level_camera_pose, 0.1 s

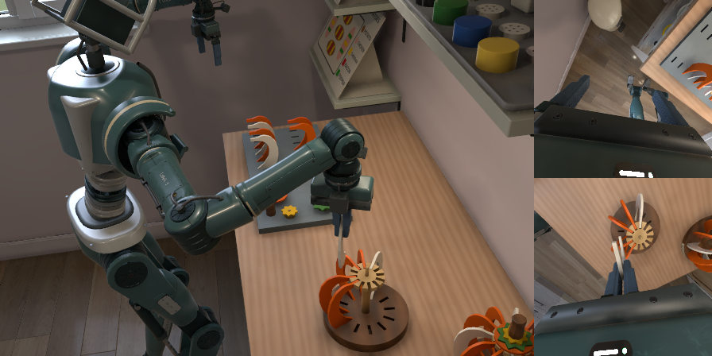R 92 776 879, 0 100 0, 96 0 -27, 5. L -242 796 1779, 0 100 0, 50 0 -87, 110. Base. Camera 1902, -4 59 81, 100 7 0
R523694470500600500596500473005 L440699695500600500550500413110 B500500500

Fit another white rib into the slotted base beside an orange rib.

R524695454500600500591500460000
